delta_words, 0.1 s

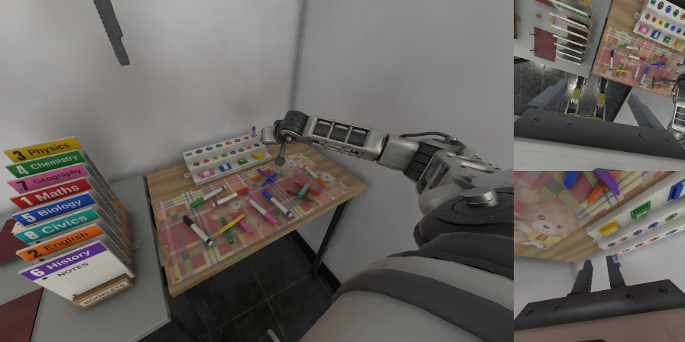R 55 355 587, -19 66 73, -98 -9 -17, 26. L -220 39 241, 0 100 0, 81 0 58, 110. Base. Head -36 40. Camera 459, 0 64 77, 100 0 0

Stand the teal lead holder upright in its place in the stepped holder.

R right 28 down 5 near 51 tipnear 6 cw 13 tipright 1 L right 0 B500500500 E500499
